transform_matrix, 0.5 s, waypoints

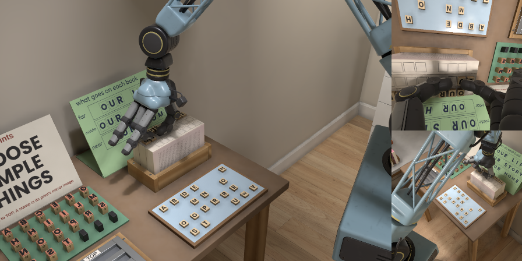R 720 -41 915, 4 14 -99, 28 95 15, 16, tips 0 -21 158, 30 122 159, 0 18 158, -30 120 161. Camera 131 787 1608, 40 -73 -56, -88 -47 -2
matrix: -0.958 0.284 0.043 0.720 0.287 0.947 0.143 -0.041 0.000 0.149 -0.989 0.915; gripper: 0.016; thumb: 0.000 -0.021 0.158; index: 0.030 0.122 0.159; middle: 0.000 0.018 0.158; ring: -0.030 0.120 0.161

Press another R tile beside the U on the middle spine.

matrix: -0.957 0.286 0.037 0.690 0.289 0.949 0.128 -0.044 0.001 0.134 -0.991 0.941; gripper: 0.017; index: 0.030 0.125 0.156; middle: 0.000 0.019 0.160; ring: -0.030 0.124 0.158
